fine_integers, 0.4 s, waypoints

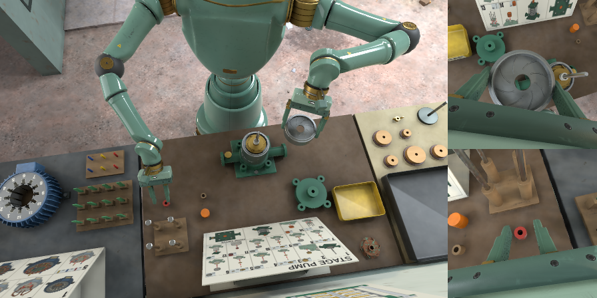R 721 -181 58, 68 18 -71, 27 -96 1, 38. L 479 265 264, 53 -10 -84, -19 -98 0, 96. Base. Camera 885 92 1078, -35 -7 -93, -13 99 -2
72076,-18070,5751,-27969,-3882,-11522,3762,47908,26472,26351,29552,-2778,8591,9638,0,0,0

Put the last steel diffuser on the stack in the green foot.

72070,-18101,5712,-27967,-3879,-11517,3762,49606,13634,27811,29133,-3973,8537,8621,-13,-12,3
